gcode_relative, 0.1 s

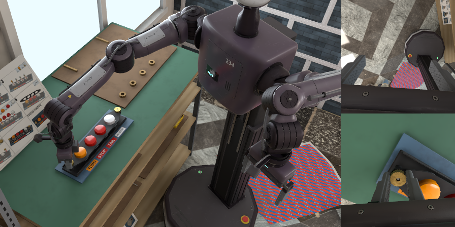R 645 -211 69, 0 0 -100, -51 -86 0, 25. L 341 384 408, 0 0 -100, 0 -100 0, 110. Base. Camera 889 632 1247, -44 -51 -74, -79 61 5

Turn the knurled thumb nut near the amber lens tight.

T1 G91 G1 X0.0 Y0.0 Z0.0 A0.0 B0.0 C-3.5 S14.9
T2 G91 G1 X-0.4 Y0.0 Z0.1
